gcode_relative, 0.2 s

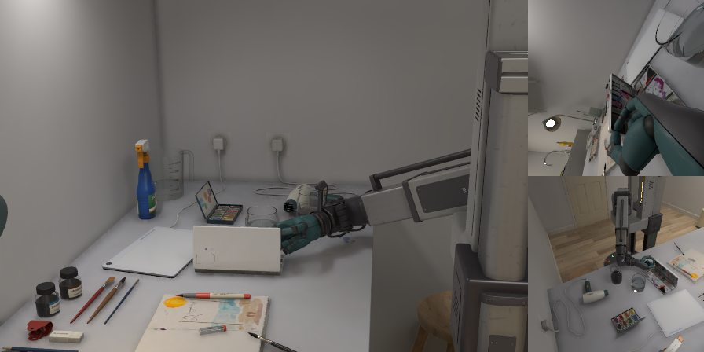R 143 585 97, -97 8 21, 0 94 -35, 0, tips 17 38 105, 20 53 102, 7 32 69, -7 29 64, -17 30 57. Camera -1147 377 624, 94 18 -29, 18 -98 -2

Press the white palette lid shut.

M100 (thumb) 1.0 -4.7 -0.1
M100 (index) -0.9 6.7 1.3
M100 (middle) 0.0 1.4 5.3
M100 (ring) 0.1 -0.1 4.2
M100 (little) -0.8 -0.1 2.9
